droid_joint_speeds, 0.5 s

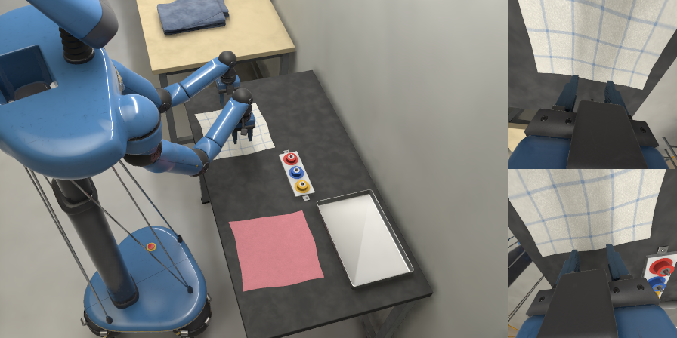R joints -29 30 75 0 -105 -46, 545 40 73, 0 0 -100, 97 -26 0, 51. L joints 5 29 78 0 -106 -110, 602 260 74, 0 0 -100, -97 25 0, 51. Torso joints 732. Base. Camera -93 -1090 1508, 33 53 -78, 86 -51 2

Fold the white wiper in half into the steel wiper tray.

[0.01, 0.01, -0.02, 0.01, 0.01, -0.01, 0.46, -0.01, 0.01, -0.02, 0.00, 0.01, 0.01, 0.45, 0.000, -0.001, 0.002, 0.001]
